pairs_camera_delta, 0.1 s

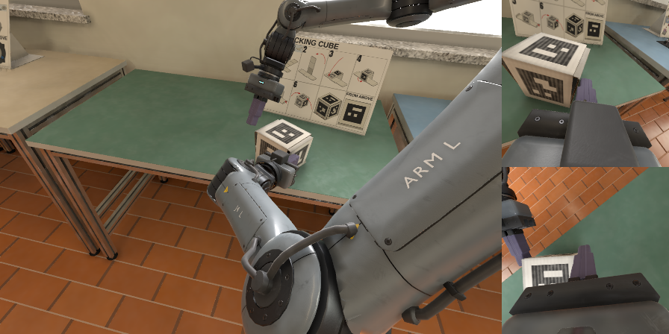R 4 -134 761, -35 90 27, -77 -44 47, 0. L 116 -18 715, 57 -26 78, 80 42 -44, 0. Base. Camera 535, 4 -76 -65

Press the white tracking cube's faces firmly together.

R: position x=+3 y=+3 z=+17 rotation rx=-0.2 ry=+3.8 rz=+3.3 grip=+1 | L: position x=+1 y=+0 z=+0 | base forward=+0 left=+0 turn_left=+0.0
